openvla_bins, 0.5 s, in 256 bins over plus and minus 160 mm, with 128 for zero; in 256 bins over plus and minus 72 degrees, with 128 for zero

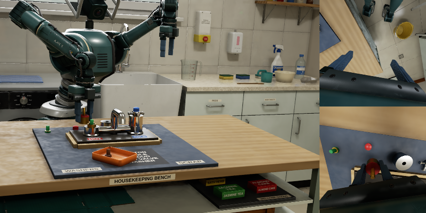R -274 42 1664, -6 98 20, 74 -9 67, 37. L 31 -236 2048, -6 98 20, 31 -17 94, 110. Base. Camera 458, 6 -98 -20

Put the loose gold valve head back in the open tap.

142 100 92 135 27 106 64 128 128 128 128 128 128 255 128 128 128
